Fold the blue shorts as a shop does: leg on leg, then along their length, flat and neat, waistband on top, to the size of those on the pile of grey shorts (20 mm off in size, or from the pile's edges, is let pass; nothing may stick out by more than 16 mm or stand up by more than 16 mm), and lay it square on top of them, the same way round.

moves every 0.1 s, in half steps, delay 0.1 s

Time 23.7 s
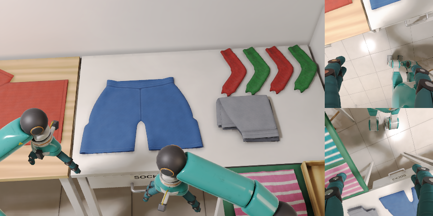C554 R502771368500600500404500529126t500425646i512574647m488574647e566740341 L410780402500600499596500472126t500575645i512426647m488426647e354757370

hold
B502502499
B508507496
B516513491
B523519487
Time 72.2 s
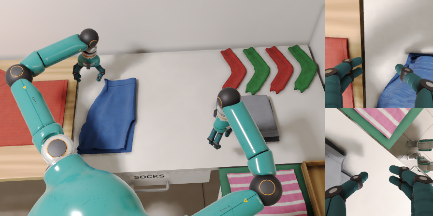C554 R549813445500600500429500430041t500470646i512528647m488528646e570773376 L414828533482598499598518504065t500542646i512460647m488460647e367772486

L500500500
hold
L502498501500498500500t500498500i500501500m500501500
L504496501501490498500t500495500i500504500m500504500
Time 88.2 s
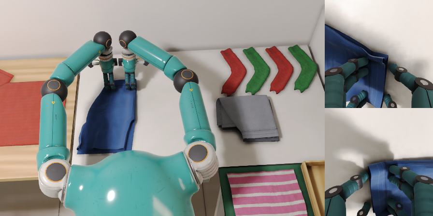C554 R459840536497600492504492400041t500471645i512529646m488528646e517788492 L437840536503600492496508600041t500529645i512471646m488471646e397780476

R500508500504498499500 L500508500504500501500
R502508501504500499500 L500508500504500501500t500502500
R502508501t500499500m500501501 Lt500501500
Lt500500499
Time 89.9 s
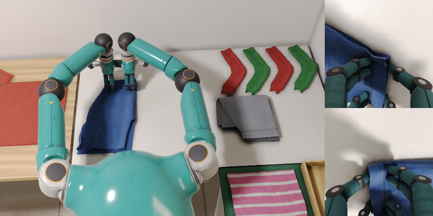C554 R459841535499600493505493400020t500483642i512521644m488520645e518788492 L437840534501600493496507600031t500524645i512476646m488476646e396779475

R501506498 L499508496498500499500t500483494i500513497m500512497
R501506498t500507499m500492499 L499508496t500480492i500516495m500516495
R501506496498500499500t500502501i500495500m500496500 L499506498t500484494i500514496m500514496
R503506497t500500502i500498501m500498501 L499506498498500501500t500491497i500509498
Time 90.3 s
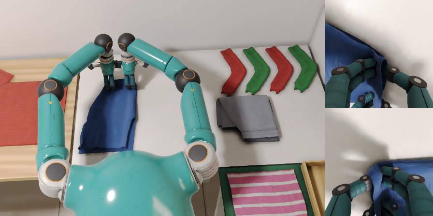C554 R459841534499600492505492400002t500492640i512511643m488510643e518788493 L437840533502600492496508600000t500506639i512489642m488489642e396780475

R501508496498500499500t500499502m500499501 L499506498t500497501i500505500m500506500
R501508496498500499500m500500501 L499506498t500498501i500504500m500504500
R501508496496500499500t500500501i500500501m500500501 L497508495498500499500
R501508496t500502500i500499501m500499501 L497508495496500499500t500497500i500504500
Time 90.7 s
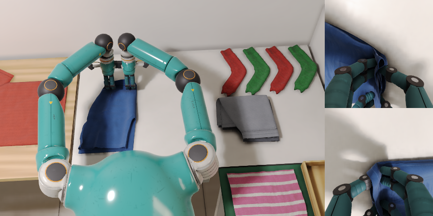C554 R459841534499600491505491401003t500490642i512510643m488510644e518788493 L437840533502600491496509600000t500507641i512490643m488490644e396780475

R501508496496500501500t500504499i500497500m500498500 L497508497496500501500
R502508494t500507498i500495499m500496499 L499508498496500501500t500495499i500505499m500505499
R501508496496500499500t500510496i500493498m500493498 L499508496496500501500t500492497i500506498m500507498
R501508496494500498500t500512495i500491497m500491497 L497508495496500501500t500490496i500508497m500509497
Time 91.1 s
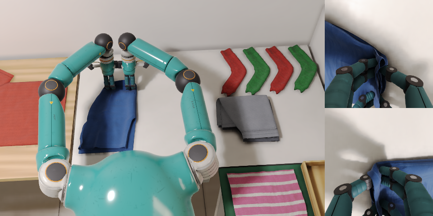C554 R459841533499599488504488401000t500492642i512508644m488509644e517789492 L437840532502599488496512599000t500507642i512491644m488491644e397780476

R501508496t500514493i500489496m500489496 L497508495496500501500t500487494i500511496m500512496
R503508497496500499500t500515492i500489495m500488495 L499508498496500501500t500486493i500512495m500512495
R502508499496500499500t500516492i500488495m500487495 L498508499496500501500t500485493i500513495m500513495
L498510499t500485492
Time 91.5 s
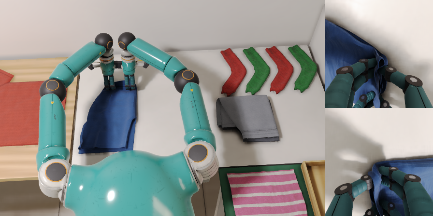C554 R459841532499599486504486401000t500492642i512507644m488508644e517789492 L437840531502599486496514599000t500506642i512491644m488491644e397780476

Rm500487494
R502508499498500499500t500517491 Lt500485492i500514494m500514494
Ri500488495 L496508499
R502508501
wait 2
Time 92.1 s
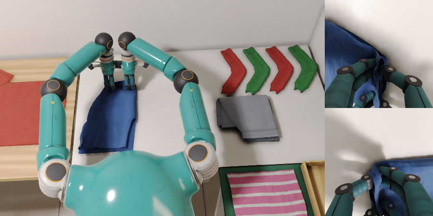C554 R459841532499599485505485401000t500492642i512507644m488508644e516789492 L437840531502599485496515599000t500506642i512492644m488492644e398780476

R502500501501500498500 L498500499498498499500
R502490499 L498492499
R502482499502500499500i500487494m500486494 L496484499502498501500
R502476499 L497476497t500484492
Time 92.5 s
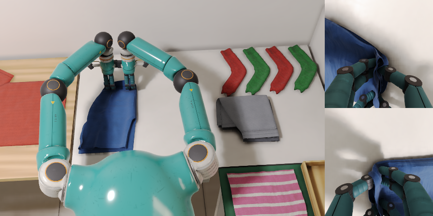C554 R459839532499599486505486401000t500493642i512507644m488508644e516788492 L437838531502599485495515599000t500506642i512492645m488492644e397779476

R501474496504500501500 L499472496504500499500
R502472494504500501500 L500472494504500499500
R502470492504502499500 L500470494i500515494m500514494
R501468490504502499500 L498468491504500501500
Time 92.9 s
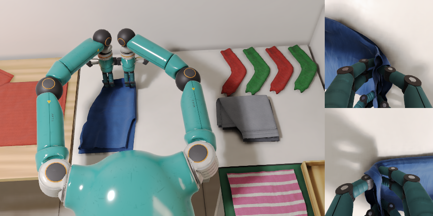C554 R459832531499599489504489401000t500493642i512507644m488508645e518785492 L437832530503599488495512599000t500506642i512491645m488491645e395776474

R502468488504500501500 L500468487504500499500t500484491i500515493
R502468486504500501500 L500468485504500499500m500515493
R501466484504500499500 L501468484504500499500t500483491i500515493
R502466480504500499500 L499466481504500499500
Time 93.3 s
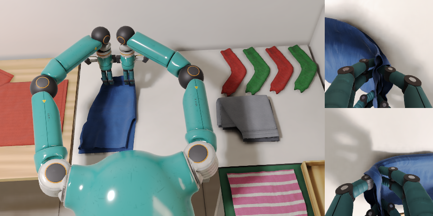C554 R460825528499600492504492400000t500493642i512507644m488508645e521781492 L437825527503600492495508600000t500506642i512492645m488492645e391771472

R501468477504500501500 L501468477504500499500
R503470476504500501500e520476497 L501468477506500502500
R503470476504500499500e516476496 L501470475504500501500
R502470473504500499500 L502470473504500499500
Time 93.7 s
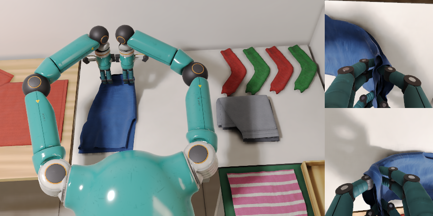C554 R460818523499600496504496400000t500493642i512507644m488507645e525777492 L437818522502600496495505600000t500506643i512492645m488492645e386767470

R502472471506500502500 L500472471504500499500
R503474470e516478496 L501476469504500499500
R502476471504500501500e517466492 L502478471504500499500
R500480471504500499500 L502478471
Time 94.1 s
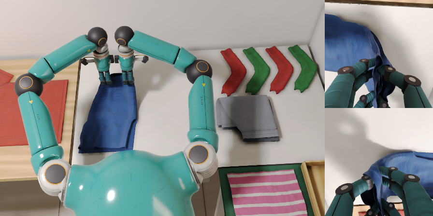C554 R460813516498600500504500400000t500493642i512507644m488507645e529772491 L438812516503600500495500600000t500506643i512492645m488492645e381763467

R501482469504500499500 L501480469502500501500
R502484471 L500484471504500501500
R502484473502500501500 L502486473504500499500
R501486475504500501500 L501488475
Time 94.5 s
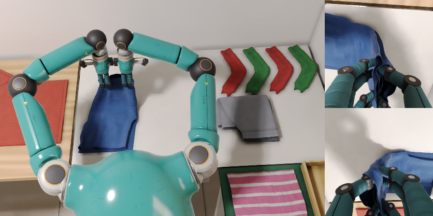C554 R460809510498600502504502400000t500493642i512507644m488507645e531769490 L438808509503600503495497600000t500506643i512492645m488492645e377760464

R502490478 L501490477502500501500
R501492482502500501500 L501492482502500501500
R502496488 L501494490
hold
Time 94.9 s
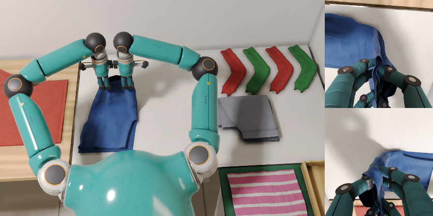C554 R460807506497600504504505400000t500493642i512507644m488507645e532768489 L438806505503600504495496600000t500506643i512492645m488492645e376759462

R500500500
hold
B499500500
B491501500
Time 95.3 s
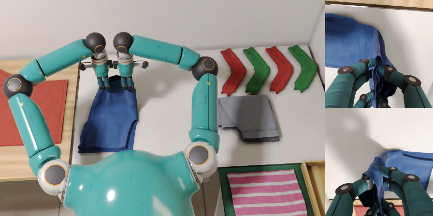C554 R460807506498600504504504400000t500493642i512507644m488507645e532768489 L438806505503600504495496600000t500506643i512492645m488492645e376759462

B477502500
B462503500
B451504500
B447504500
